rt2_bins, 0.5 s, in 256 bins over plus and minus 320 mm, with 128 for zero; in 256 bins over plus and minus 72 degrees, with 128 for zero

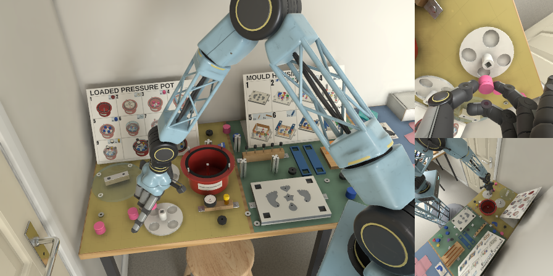R 741 -8 68, 26 6 -96, -1 100 6, 30, tips 0 -23 175, 30 127 155, 0 30 178, -30 -20 143. Camera 137 536 974, 43 -64 -64, -85 -53 -4

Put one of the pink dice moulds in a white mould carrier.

0 127 127 119 128 128 128 230 128 128 128 128 128 128 128 128 128 128 128 128
